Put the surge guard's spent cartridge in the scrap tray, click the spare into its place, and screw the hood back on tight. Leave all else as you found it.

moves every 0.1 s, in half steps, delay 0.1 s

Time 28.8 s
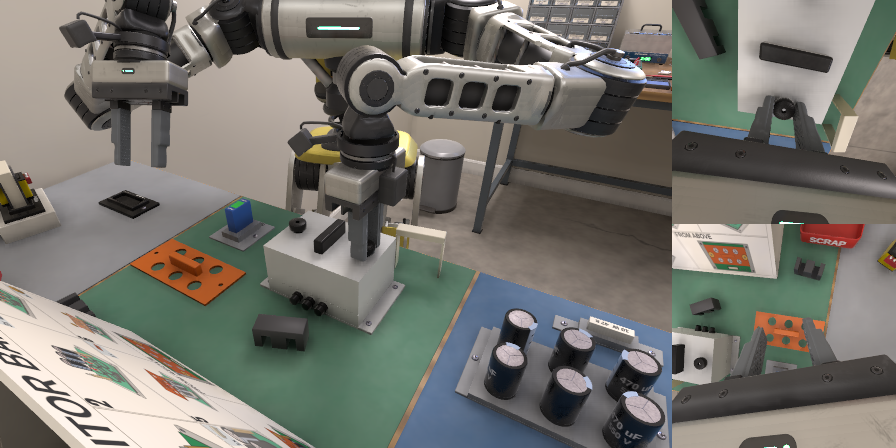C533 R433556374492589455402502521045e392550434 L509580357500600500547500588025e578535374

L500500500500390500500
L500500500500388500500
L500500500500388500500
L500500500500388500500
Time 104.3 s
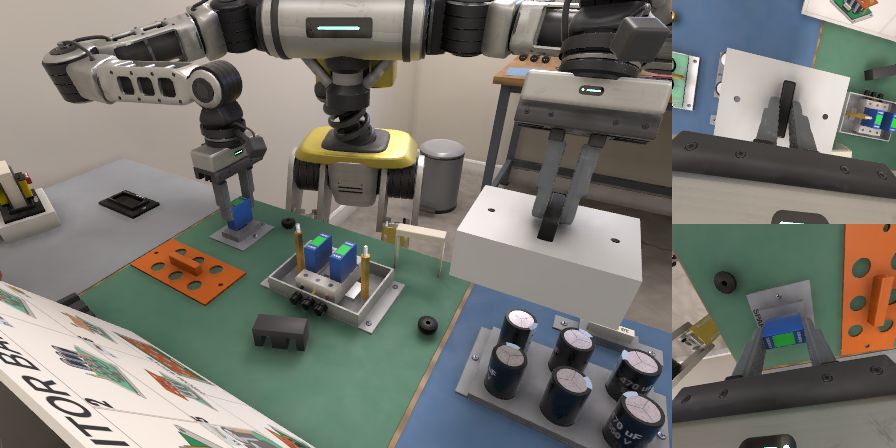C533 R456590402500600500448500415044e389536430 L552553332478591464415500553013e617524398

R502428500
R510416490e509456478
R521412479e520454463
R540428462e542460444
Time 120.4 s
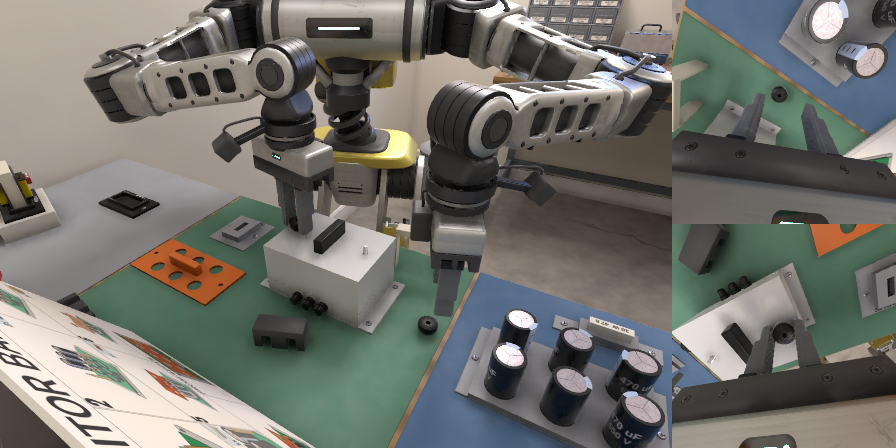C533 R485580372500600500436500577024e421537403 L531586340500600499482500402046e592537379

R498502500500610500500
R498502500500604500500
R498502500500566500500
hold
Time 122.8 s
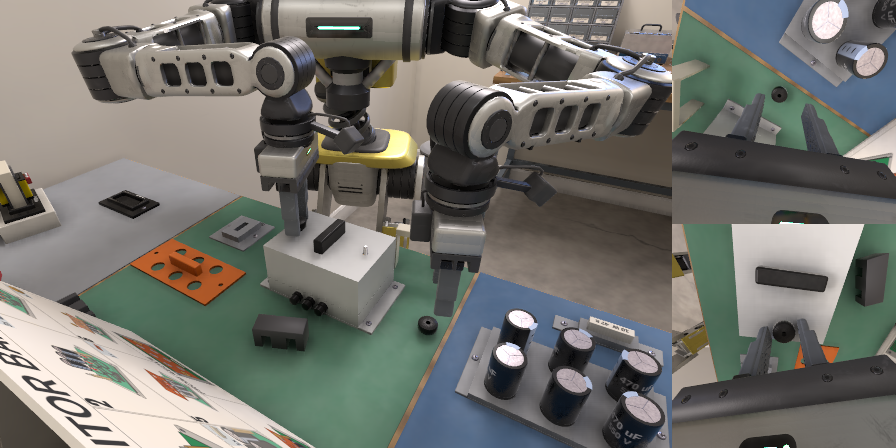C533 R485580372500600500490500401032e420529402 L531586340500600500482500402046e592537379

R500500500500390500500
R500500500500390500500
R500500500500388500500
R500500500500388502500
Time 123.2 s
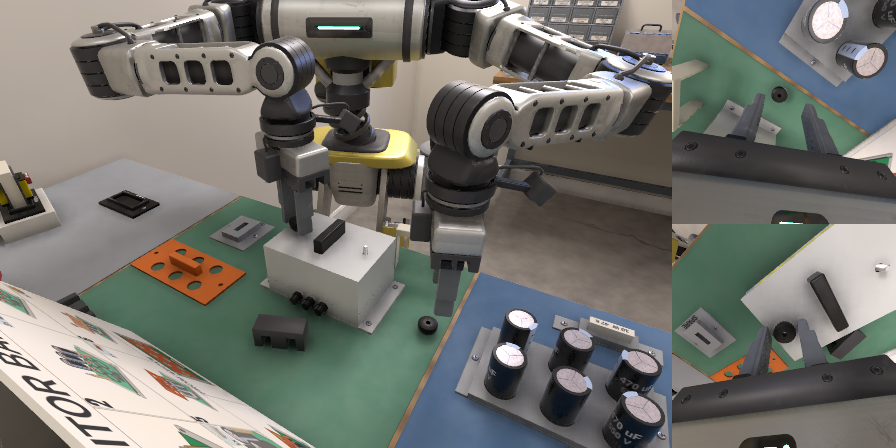C533 R485580372500600500567500426032e419528402 L531586340500600500482500402046e592537379

R500500498500390502500
R500500500500390500500
R500500500500390500500
R500500500500388500500
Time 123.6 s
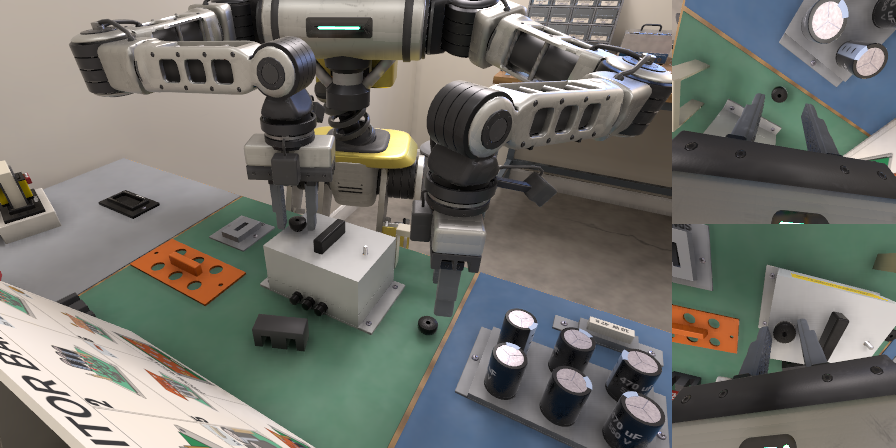C533 R485580372500600500600500500032e419527402 L531586340500600500482500402046e592537379

R502500500500388500500
R500500500500404500467
R500500500500482500500
R500500500500566500500
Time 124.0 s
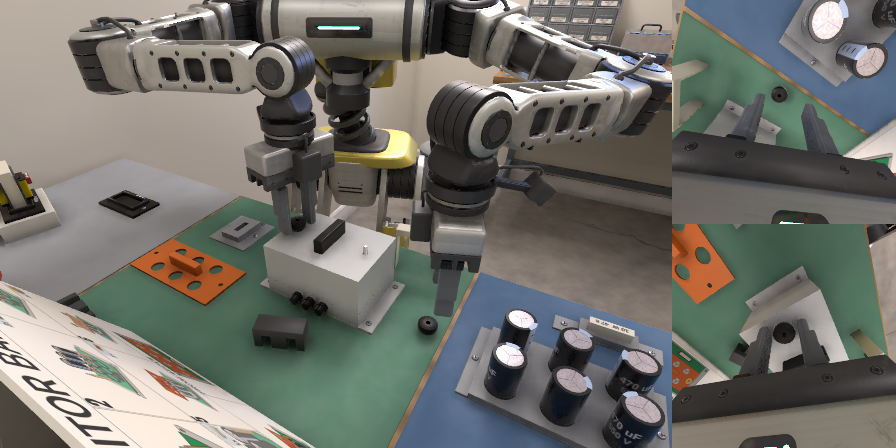C533 R485580372500600500570500571032e419527402 L531586340500600500482500402046e592537379

R500500500500604500500
R500500500500610500500
R498500500500610500500
R498500500500612500500
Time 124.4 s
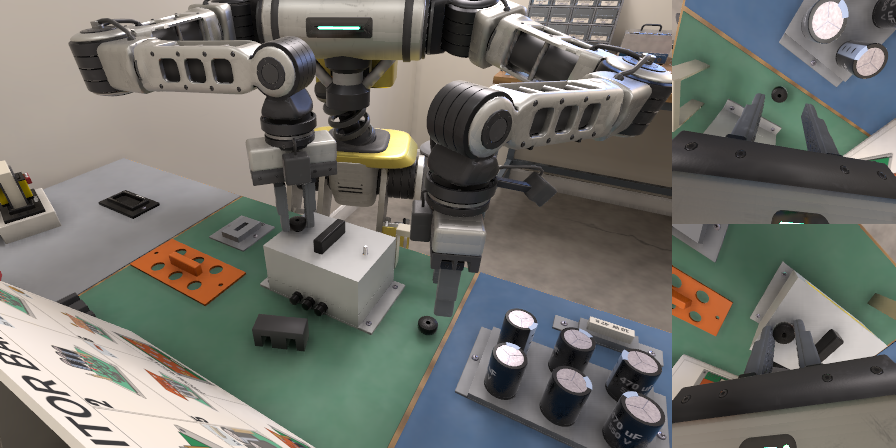C533 R485580372500600500599500516025e420527402 L531586340500600500482500402046e592537379

R498500500500612500500
R498500500500612500500
R498500500500612500500
R498500500500610500500
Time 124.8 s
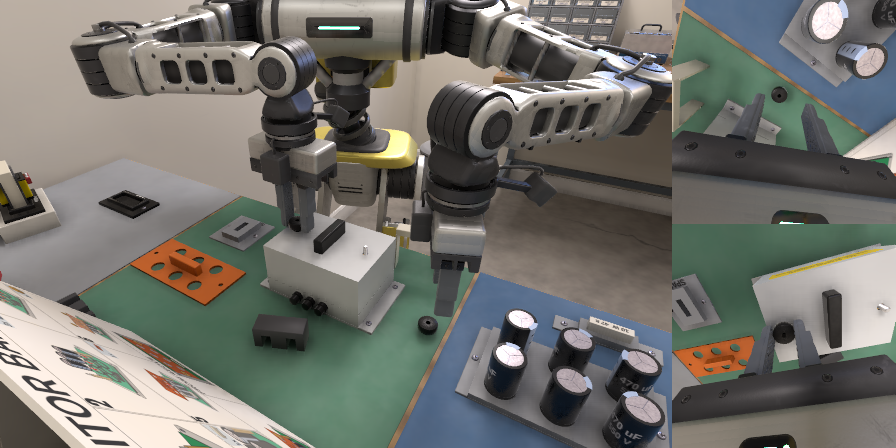C533 R485580372500600500578500437025e420528402 L531586340500600500482500402046e592537379

R498500500500610498500
R498500500500612498500
R498500500500612500500
R498500500500612500500
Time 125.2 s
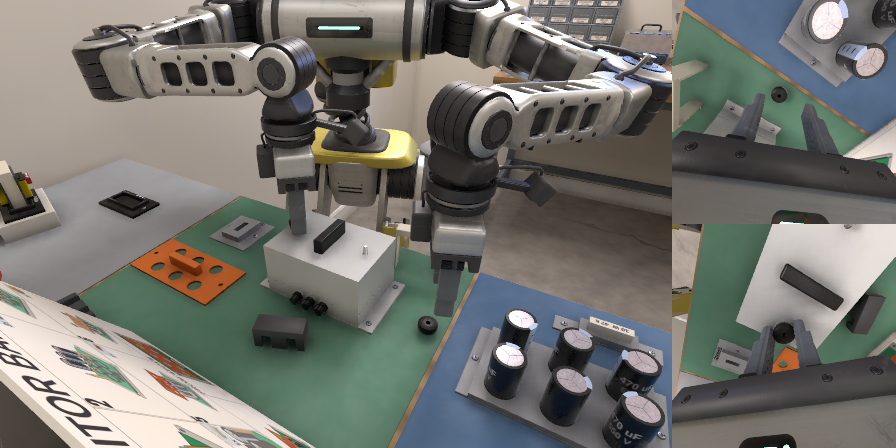C533 R485580372500600500506500400025e420529402 L531586340500600500482500402046e592537379

R498500500500612500500
R498500500500610500500
R498500500500610500500
R498500500500612500500
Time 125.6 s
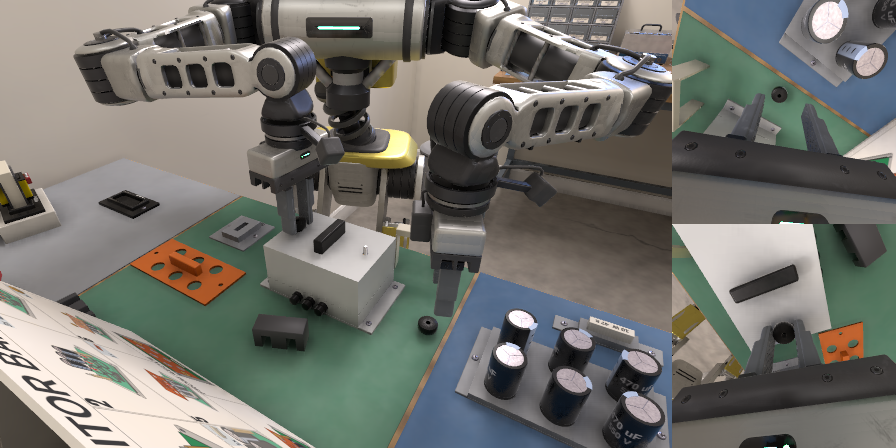C533 R485580372500600500430500428025e420531402 L531586340500600500482500402046e592537379

R498500500500612500500
R498500500500610500500
R498500500500610500500
R498500500500612500500
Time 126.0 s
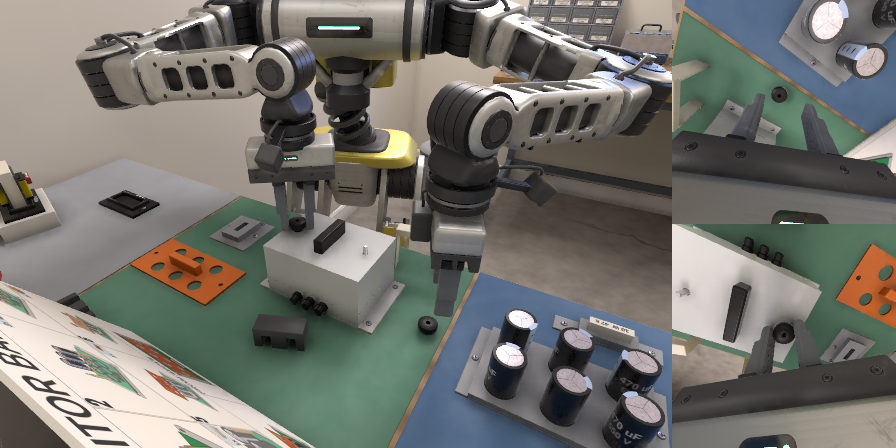C533 R485580372500600500400500504025e420532402 L531586340500600500482500402046e592537379

R498500500500612500500
R498500500500612500500
R500500500500610500500
R500500500500610500500
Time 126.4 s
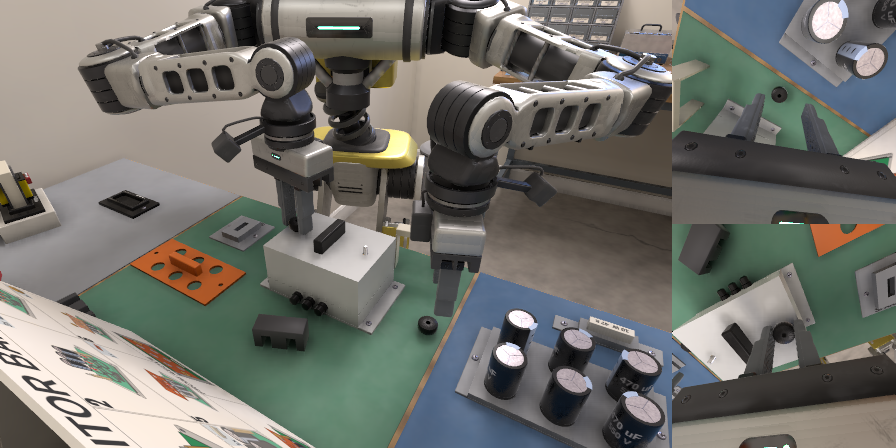C533 R485580372500600500436500577025e420534403 L531586340500600500482500402046e592537379

R500500500500612500500
R500500500500604500500
R500500500500564500500
R500500500500524500500
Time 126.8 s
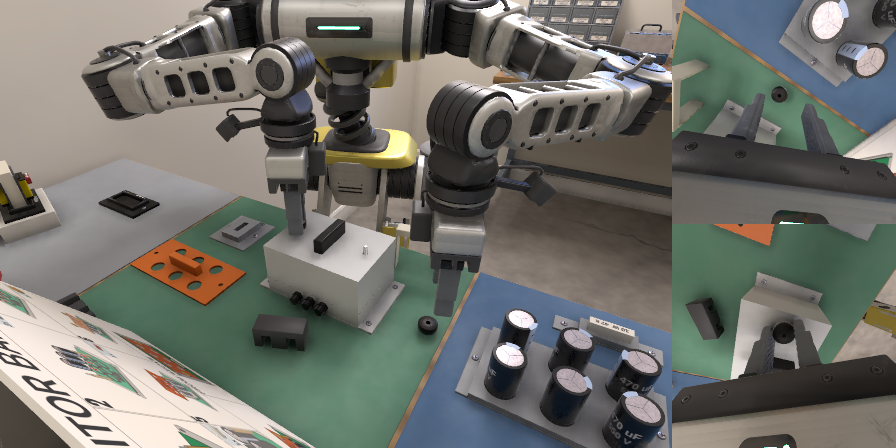C533 R485580372500600500512500599025e421536403 L531586340500600500482500402046e592537379

hold
hold
R500500500500452500510
R500500500500406500508
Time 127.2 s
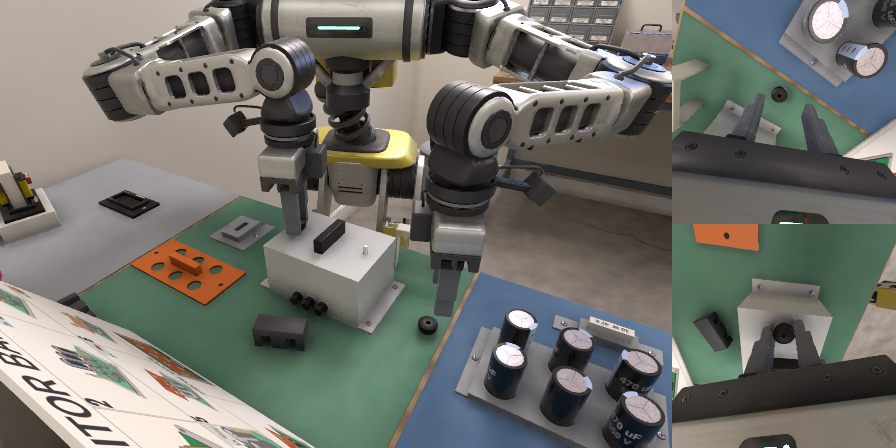C533 R485580372500600500522500597025e421536403 L531586340500600500482500402046e592537379

R500500500500390500500
R500500500500390500500
R500500500500390500500
R500500500500388500500
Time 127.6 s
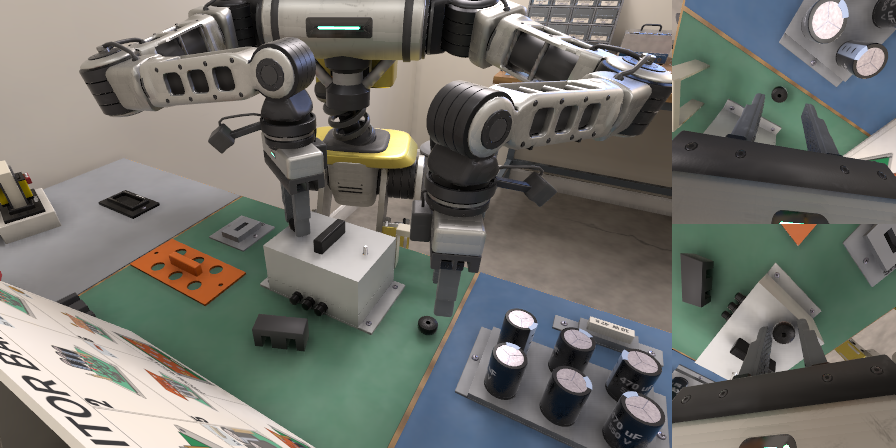C533 R485580372500600500449500586033e420534403 L531586340500600500482500402046e592537379

R498500500500388500500
R498500500500390500500
R500500500500390500500
R502500500500388500500
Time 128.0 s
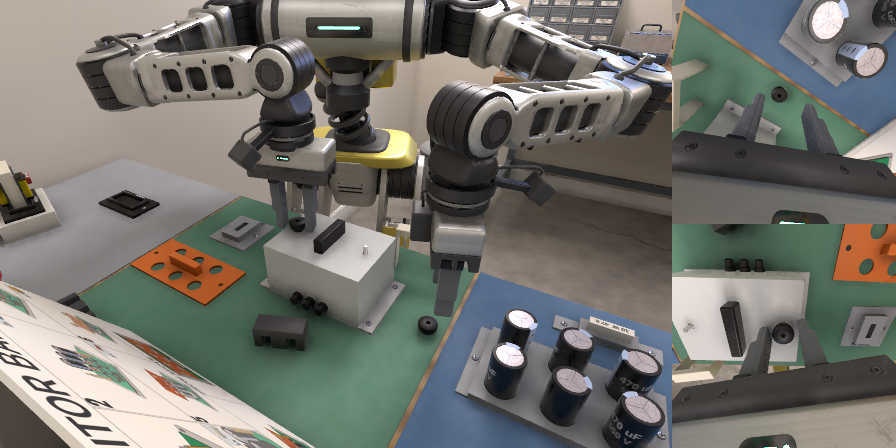C533 R485580372500600500402500520033e420532403 L531586340500600500482500402046e592537379

R500500500500388500500
R500500500500390500500
R500500500500390500500
R500500500500388500500
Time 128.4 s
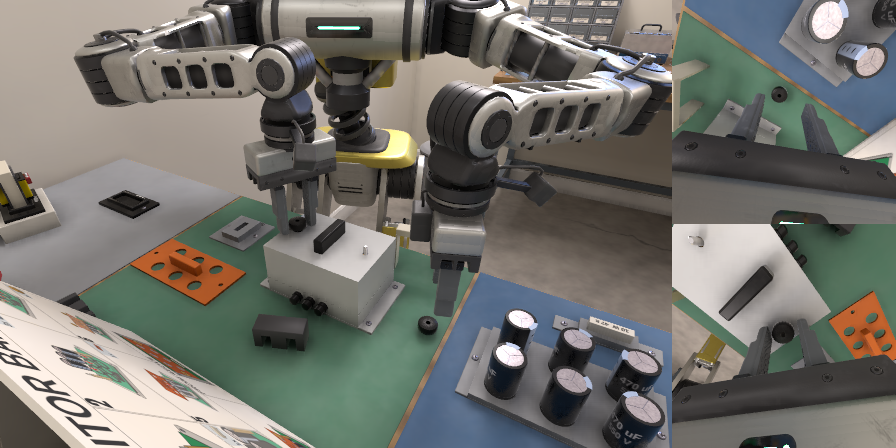C533 R485580372500600500419500441033e420531402 L531586340500600500482500402046e592537379

R500500500500388500500
R500500500500390500500
R500500500500390500500
R500500500500390500500
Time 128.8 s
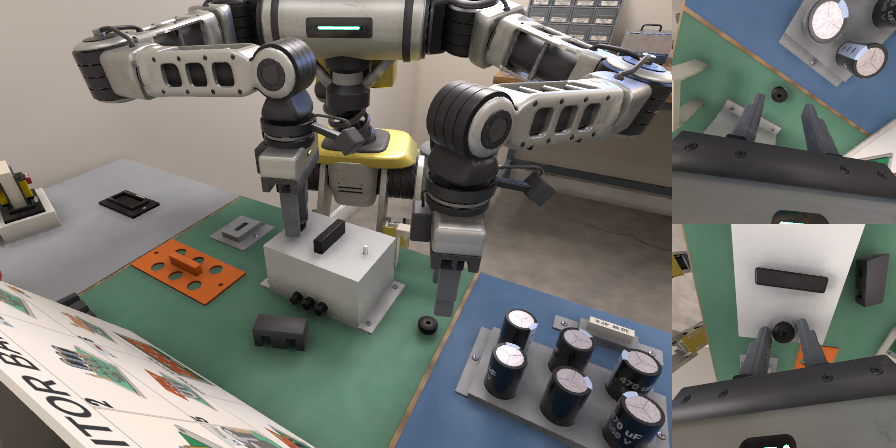C533 R485580372500600500490500401033e420529402 L531586340500600500482500402046e592537379

R500500500500388500500
R500500500500388500500
R500500500500390500500
R500500500500390500500
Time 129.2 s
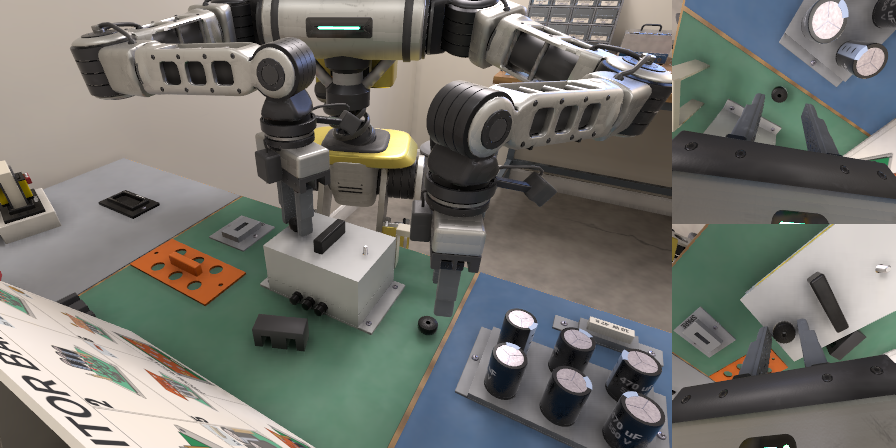C533 R485580372500600500567500426033e420528402 L531586340500600500482500402046e592537379

R500500500500388500500
R500500500500388502500
R500500500500390502500
R500498500500390500500
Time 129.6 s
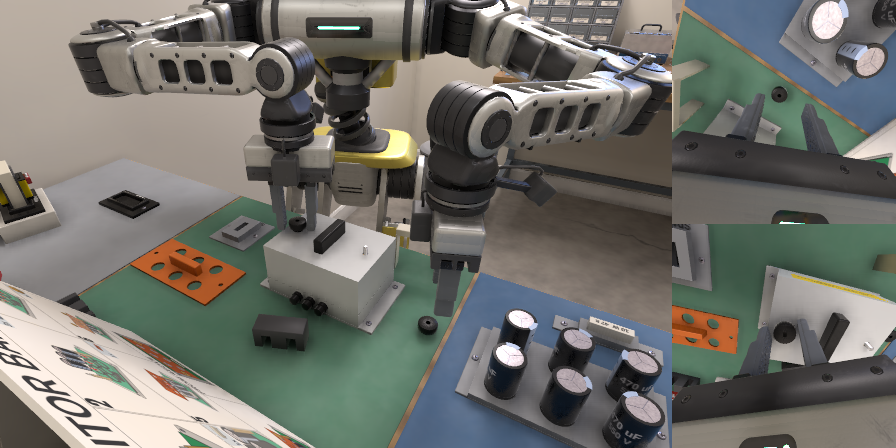C533 R485580372500600500600500500033e419527402 L531586340500600500482500402046e592537379

R500500500502390500500
R500500500500404500467
R500500500500480500500
R500500500500564500500
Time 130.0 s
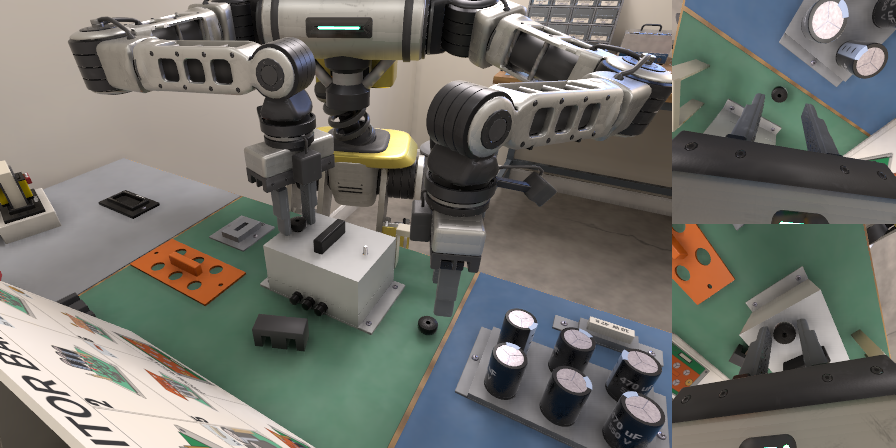C533 R485580372500600500570500571033e419526402 L531586340500600500482500402046e592537379

R500500500500604500500
R500500500500610500500
R500500500500610500500
R498500500500612500500
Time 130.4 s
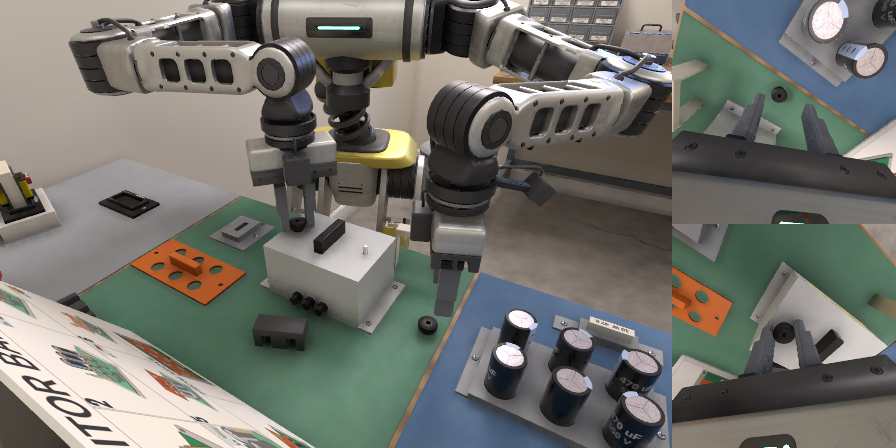C533 R485580372500600500599500516025e420527402 L531586340500600500482500402046e592537379

R498500500500612500500
R498500500500612500500
R498500500500612500500
R498500500500612500500
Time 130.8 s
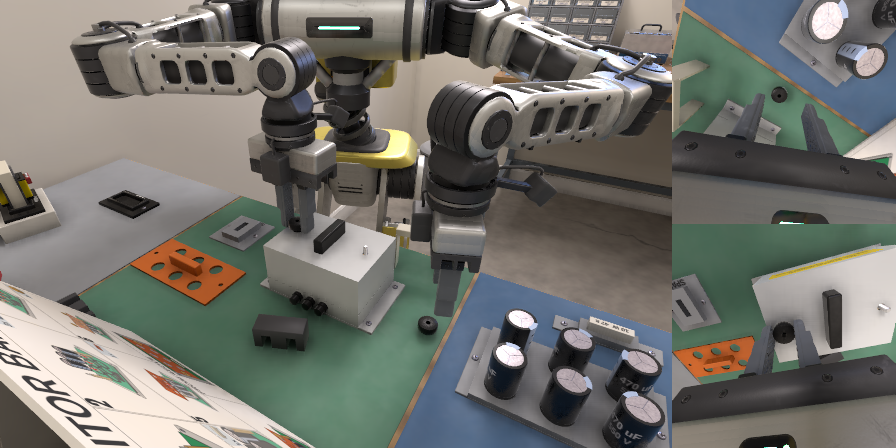C533 R485580372500600500571500430025e420528402 L531586340500600500482500402046e592537379

R498500500500610500500
R498500500500610500500
R498500500500612500500
R498500500500612500500
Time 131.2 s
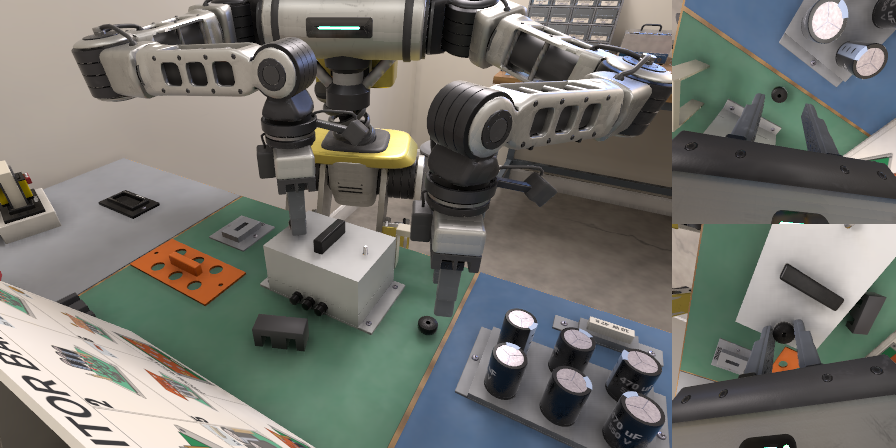C533 R485580372500600500506500400025e420529402 L531586340500600500482500402046e592537379

R498500500500612500500
R498500500498610500500
R498500500498610500500
R498500500498612500500
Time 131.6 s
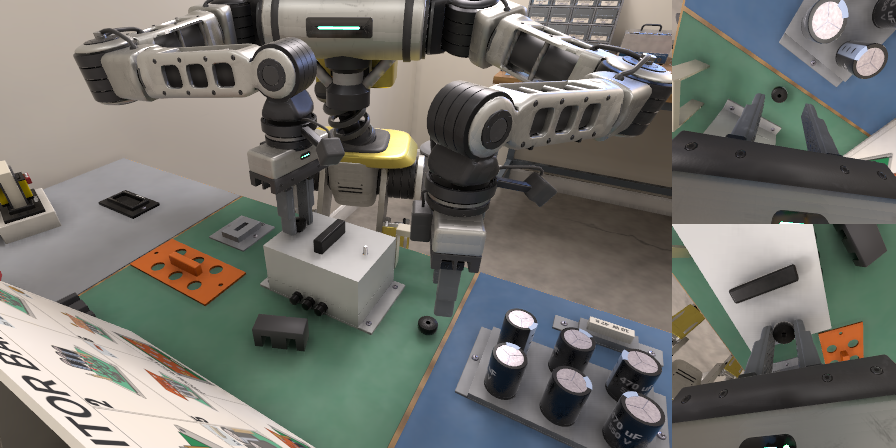C533 R485580372500600500430500428025e420530402 L531586340500600500482500402046e592537379

R498500500500612500500
R498500500500610500500
R498500500498610500500
R498500500500612500500
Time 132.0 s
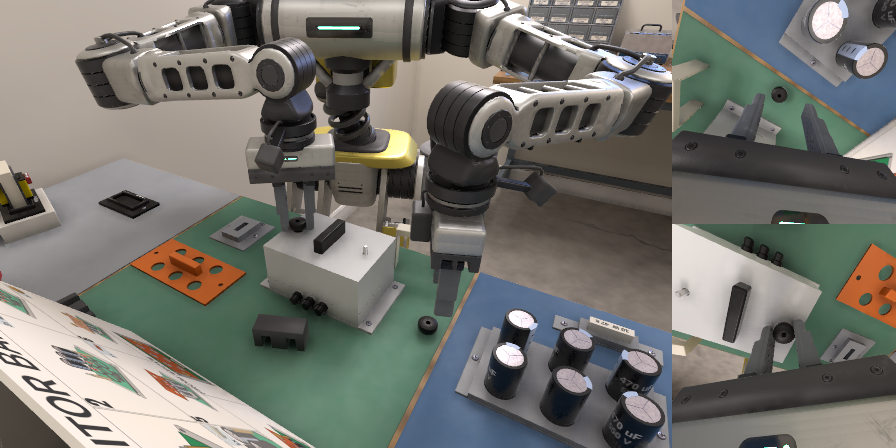C533 R485580372500600500400500504025e420532402 L531586340500600500482500402046e592537379

R498500500500612500500
R498500500500612500500
R498500500500612500500
R500500500500610500500
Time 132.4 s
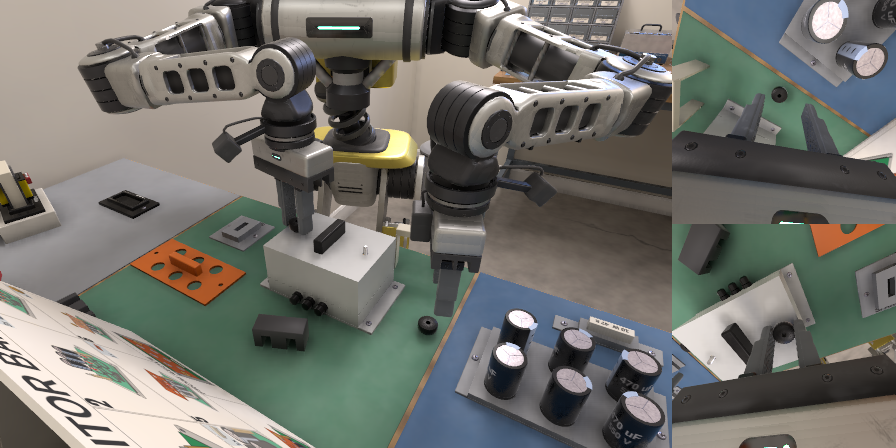C533 R485580372500600500436500577025e420534403 L531586340500600500482500402046e592537379

R500500500500610500500
R500500500500604500500
R498500500500566500500
hold
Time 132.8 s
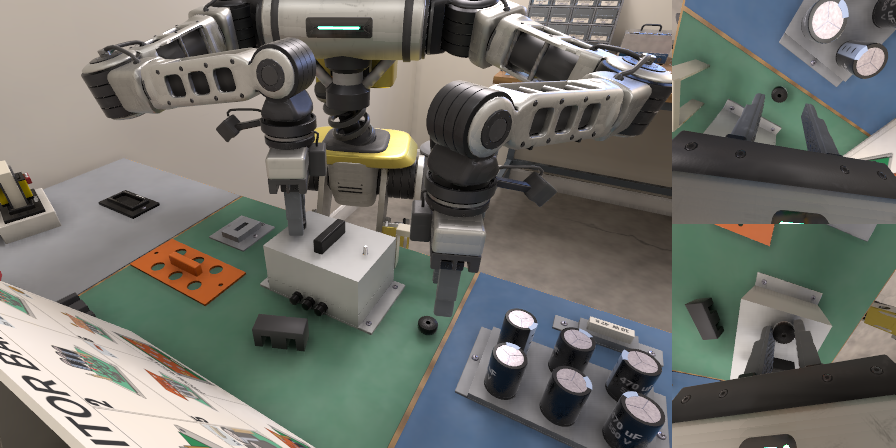C533 R485580372500600500512500599025e421536403 L531586340500600500482500402046e592537379

hold
hold
R500500500500454500510
R500500500500408500508
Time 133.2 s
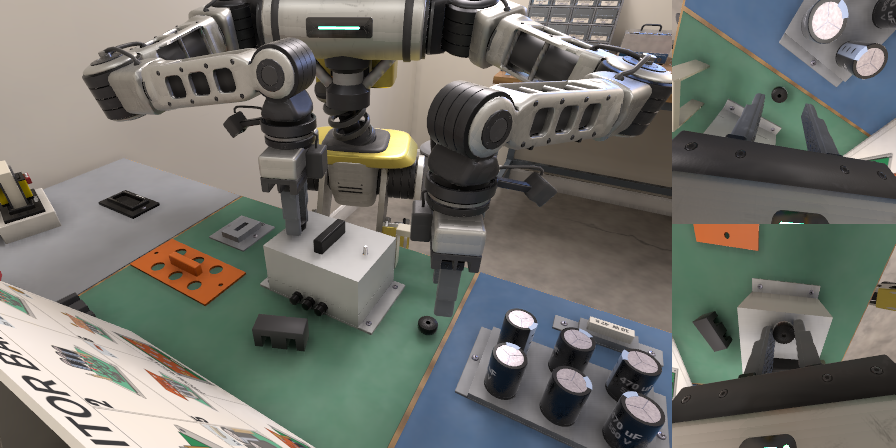C533 R485580372500600500522500598025e421536403 L531586340500600500482500402046e592537379

R500500500500390500500
R500500500500388500500
R500500500500388500500
R500500500500390500500
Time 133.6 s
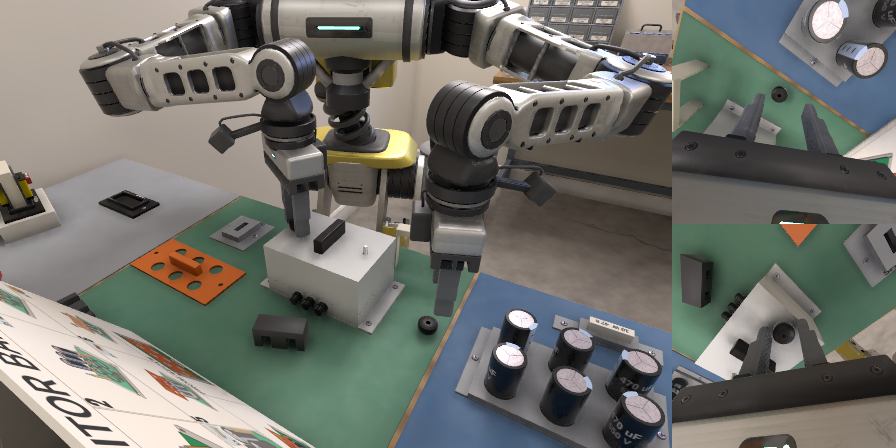C533 R485580372500600500449500586033e420534403 L531586340500600500482500402046e592537379

R500500500500390500500
R500500500500388500500
R500500500500388500500
R500500500500390500500
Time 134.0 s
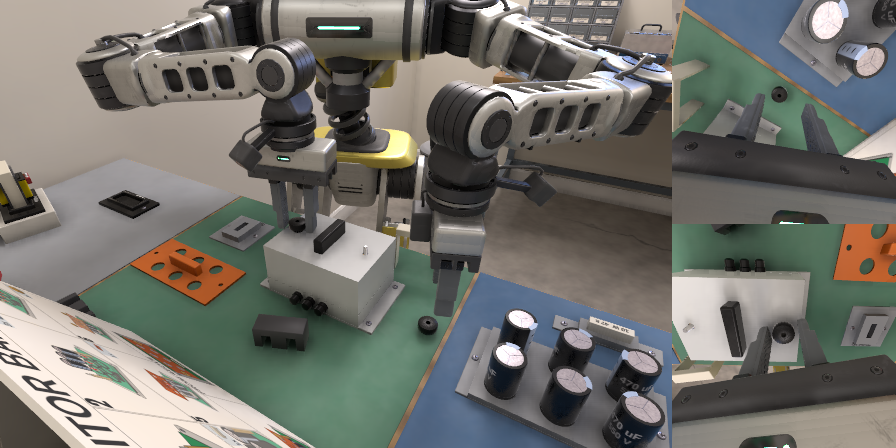C533 R485580372500600500402500520033e420532402 L531586340500600500482500402046e592537379

R500500500500390500500
R500500500500388500500
R500500500500388500500
R500500500500390500500
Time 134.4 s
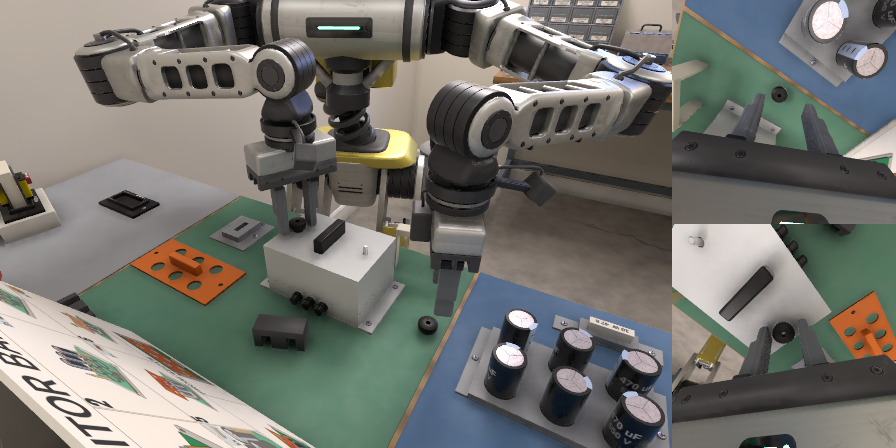C533 R485580372500600500420500441033e420531402 L531586340500600500482500402046e592537379

R500500500500390500500
R500500500500388500500
R500500500500388500500
R500500500500390500500
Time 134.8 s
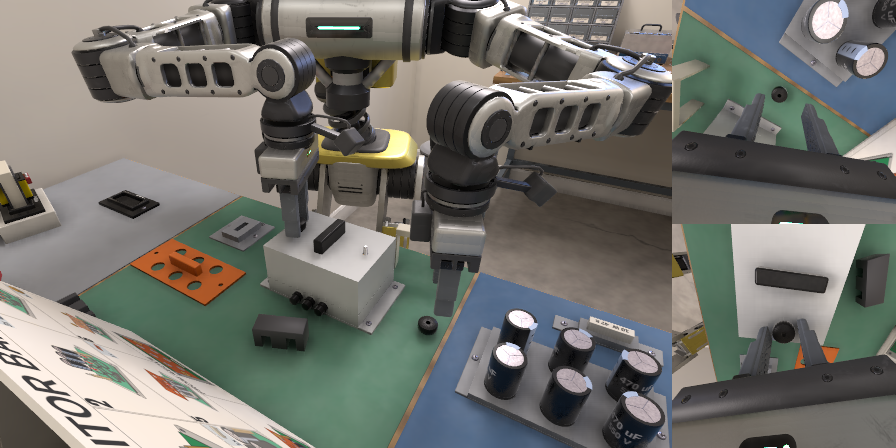C533 R485580372500600500490500400033e420529402 L531586340500600500482500402046e592537379

R500500500500390500500
R500500500500390500500
R500500500500388500500
R500500500500388500500
